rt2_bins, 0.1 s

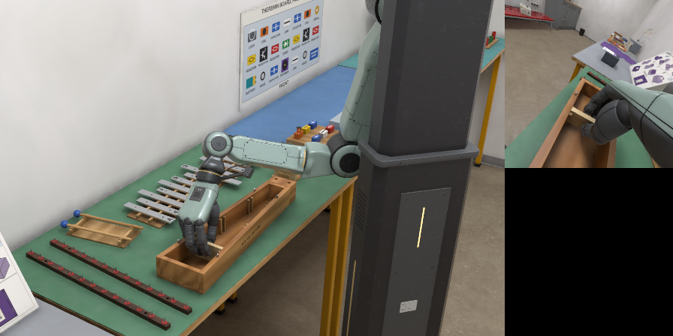R 35 469 50, -11 -9 -99, -69 72 1, 5, tips 19 44 148, 31 68 149, 8 69 150, -14 51 68. Base. Camera -1387 787 994, 86 -26 -44, -28 -96 3

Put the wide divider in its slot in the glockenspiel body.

0 128 128 127 131 125 128 255 128 128 128 128 128 128 128 128 128 128 128 128 128 128 128
